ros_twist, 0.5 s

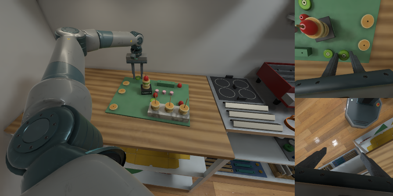R 463 -240 238, 0 0 -100, 0 100 0, 128. L 573 655 58, 0 0 -100, -73 69 0, 41. Base. Head 47 44. Camera 111 62 579, 49 53 -70, 73 -68 0

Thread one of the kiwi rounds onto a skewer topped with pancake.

right_twist: {linear: {x: 0.000, y: 0.000, z: 0.000}, angular: {x: 0.00, y: 0.00, z: 0.00}}
right_gripper: {position: 0.128}
left_twist: {linear: {x: -0.048, y: -0.121, z: 0.173}, angular: {x: 0.00, y: 0.00, z: 0.00}}
left_gripper: {position: 0.039}
cmd_vel: {linear: {x: 0.000, y: 0.000}, angular: {z: 0.000}}
head: {pan: 0.00, tilt: 0.00}
